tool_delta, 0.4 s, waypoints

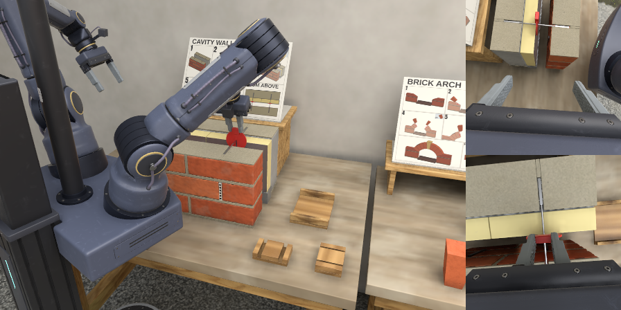R 0 494 1202, 13 94 32, 94 -1 -35, 25. L -426 373 1327, 49 86 -17, -34 0 -94, 101. Base. Camera 766, -1 44 90, 100 2 0

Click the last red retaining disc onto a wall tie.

R498501504501499500487 L501499500500499500500 B500500500
